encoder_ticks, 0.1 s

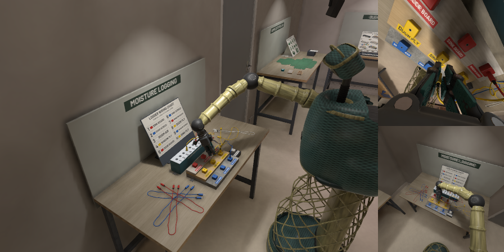R joints 108 -2 54 71 137 81 36, 736 161 143, -37 -11 -92, 32 -95 -1, 11. Torso joints 728. Base. Camera 300 1427 1166, 36 -77 -52, -91 -40 -5
3273,2026,2657,2855,3611,2972,2457,11,728,0,0,2048

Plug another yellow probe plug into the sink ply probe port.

3267,2021,2656,2845,3610,2974,2454,0,728,0,0,2048
